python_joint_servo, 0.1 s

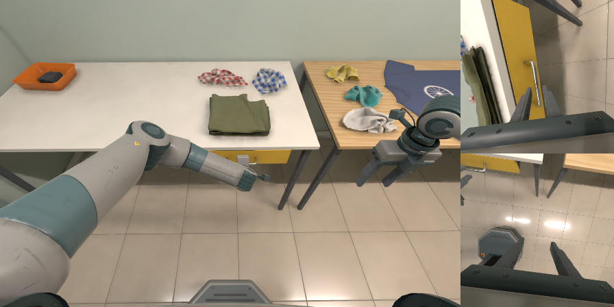R joints 98 77 -114 123 -97 76 -132, 447 -434 982, 0 0 -100, -1 -100 0, 70. L joints 67 0 -125 76 20 -65 28, 674 -49 740, 70 1 -71, -71 0 -70, 29. Torso joints 810. Base. Head 0 52. Camera 131 -3 1528, 61 0 -79, 0 -100 0
right.servo_j([1.713, 1.338, -1.987, 2.155, -1.700, 1.320, -2.308])
right.gripper.move(0.070)
left.servo_j([1.162, 0.000, -2.178, 1.320, 0.345, -1.129, 0.491])
left.gripper.move(0.029)
torso.move(0.810)
base.move(0.000, 0.000, 0.000)
head.move(0.001, 0.907)

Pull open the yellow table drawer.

left.servo_j([1.129, -0.020, -2.177, 1.206, 0.340, -1.050, 0.466])
